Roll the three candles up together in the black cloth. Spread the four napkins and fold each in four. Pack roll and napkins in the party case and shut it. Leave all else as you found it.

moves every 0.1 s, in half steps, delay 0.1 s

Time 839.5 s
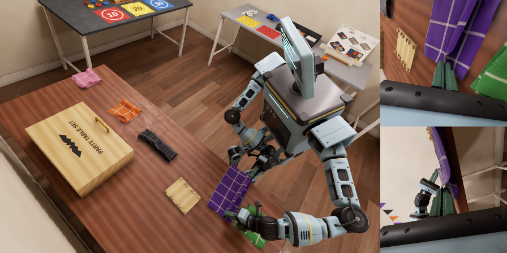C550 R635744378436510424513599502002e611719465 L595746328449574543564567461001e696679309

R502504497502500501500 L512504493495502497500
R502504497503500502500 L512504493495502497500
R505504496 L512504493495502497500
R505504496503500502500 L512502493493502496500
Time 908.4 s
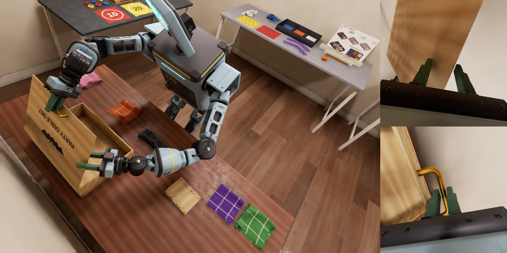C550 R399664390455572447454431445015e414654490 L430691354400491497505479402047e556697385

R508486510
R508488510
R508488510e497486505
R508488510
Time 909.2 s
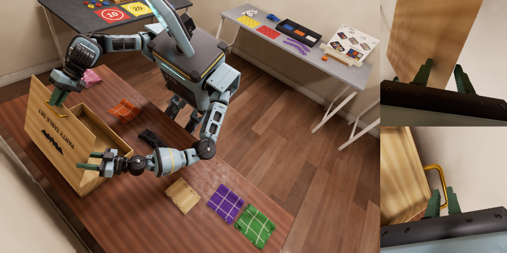C550 R402659393455572447454430445015e413651493 L430691354400491497505479402046e556697385

hold
hold
hold
R502496504
R505490506
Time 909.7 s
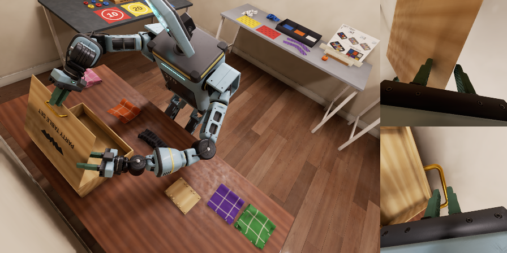C550 R402659394455572447454431444015e413651493 L430691354400491497505479402046e556697385

R509484511 L498500499
R515480517
R520478523503502499500 L498500496
R525482527504502498500 L495500494
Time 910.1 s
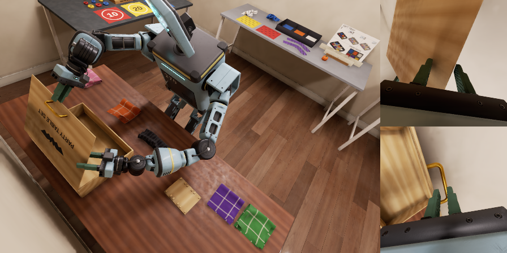C550 R406655398455572447454431444015e412649494 L430691354400491497505479402046e556697385

R530490530505500496500 L492498490501500498500
R531498533506500495500 L491496492504500498500
R532504534507502493500 L490496490505500496500
R535510534508502491500 L491498489506500495500
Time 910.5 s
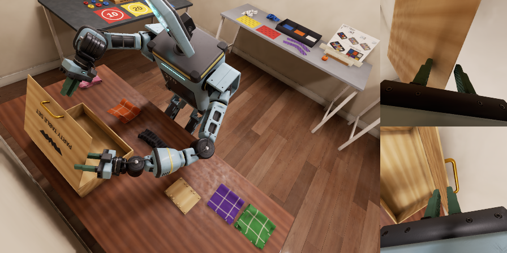C550 R411653404457575450452434442015e411648496 L429691352400492497505481402046e554696385

R537516530508500491500 L490496486505500496500
R538520526510500492500 L489498488505500496500
R538526523510500492500e499502502 L490498490503500495500
R540528520510500492500e499492504 L491498489503498495500
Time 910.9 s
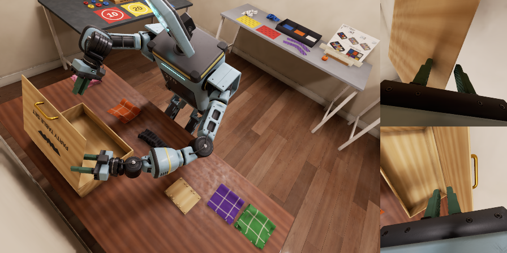C550 R419657410462581455448441438015e411649497 L426690350400496497504484401046e552692384

R538530519510500492500e499488504 L491498489505498496500
R539532517508500491500e501486503 L491500489505500496500
R536532517510502490500e499488504 L491502489505500496500
R536528517508500491500e501490503 L491494489504500498500
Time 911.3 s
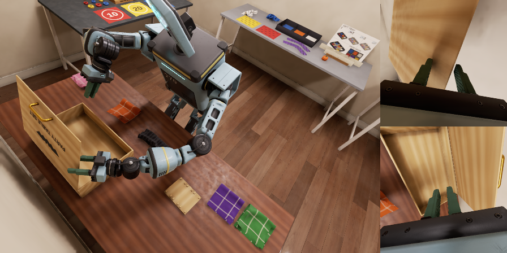C550 R428663414466585461445448435015e411647498 L425690348400499497504487401046e549688384

R536534517510500492500 L491500492505500496500
R535536516507500493500e501502496 L491500492
R533538515507500493500e502496501 L492500490504500498500
R532536514507500493500e500500500 L492502490503500495500
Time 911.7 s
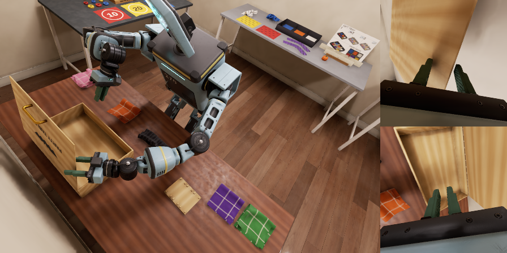C550 R436671418471590466442455432015e411646498 L423690346400501497503490401046e546686384

R532536514507500493500 L492496490503498495500
R532544514510500492500 L493504493505498496500
R530538513509500494500 L493500493504500498500
R530538513507500493500 L491500492504500498500
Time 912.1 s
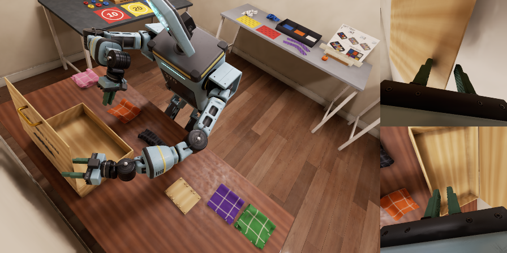C550 R442679421475593472440463429015e411648497 L421690344400504496504493400046e543683384

R527534514506500495500 L493500493502500497500
R524528511505500496500 L495500494502500497500
R517518507503500495500 L496500495
R511512505 L498502496
